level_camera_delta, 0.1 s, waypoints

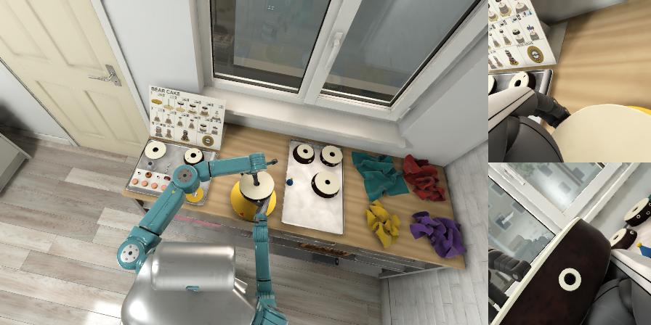R 124 1116 491, -59 -4 80, 80 2 59, 48, tips 14 4 125, 14 89 125, 6 44 71. L 103 1079 521, 19 94 -27, 57 -33 -76, 78, tips 16 -1 125, 24 -93 126, 6 -94 125. Base. Camera 1263, 6 87 49, 100 -7 0

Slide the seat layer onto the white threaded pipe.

R503499502499500500501t502500500i501500500m500500501 L501496503492500493501t499500500i500499500m500501500 B500500500
